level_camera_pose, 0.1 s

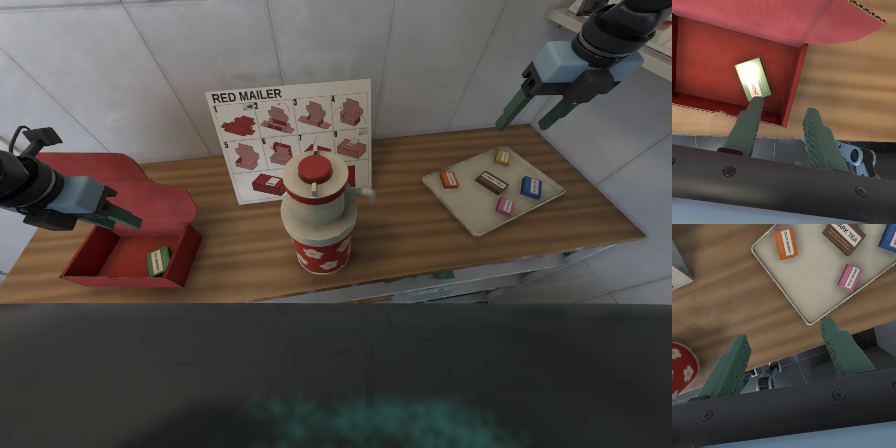R 345 243 377, 2 98 21, 100 -2 1, 70. L -405 352 230, 0 98 21, 100 -1 0, 40. Base. Head 0 57. Camera 554, 0 84 54, 100 0 0
R586561344502598521600498501070 L399588307500598521600499500040 B500500500 E500500

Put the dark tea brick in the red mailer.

R589565347504597522600497494077
